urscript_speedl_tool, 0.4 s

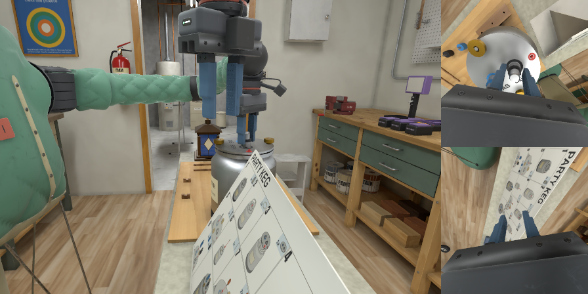R 1 45 363, -1 100 0, 76 0 65, 34. L 72 164 663, -1 100 0, -67 0 -74, 34. Base. Camera 1189, 0 27 96, 100 -1 0

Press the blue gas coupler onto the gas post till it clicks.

speedl(in_tool([0.000, 0.000, 0.000, 0.00, 0.00, 0.00]), a=5) # right
rq_move(176) # right
speedl(in_tool([-0.001, 0.002, -0.011, 0.00, 0.00, 0.00]), a=5) # left
rq_move(176) # left
set_base([0.000, 0.000, 0.000])
